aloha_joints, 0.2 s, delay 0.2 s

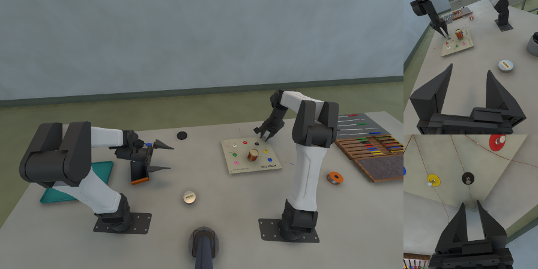R joints -4 40 72 65 91 41, 481 -304 24, 5 -2 -100, 71 70 2, 28. L joints -6 -1 141 45 19 58, 265 146 129, 6 -94 -33, -90 9 -42, 75. Camera -81 3 645, 68 3 -73, 4 -100 0
[-0.098, -0.015, 2.452, 0.794, 0.336, 1.013, 1.00, -0.072, 0.704, 1.252, 1.135, 1.587, 0.720, 0.37]

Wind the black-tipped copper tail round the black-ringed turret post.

[-0.098, -0.015, 2.452, 0.794, 0.336, 1.013, 1.00, -0.071, 0.704, 1.253, 1.137, 1.597, 0.727, 0.00]
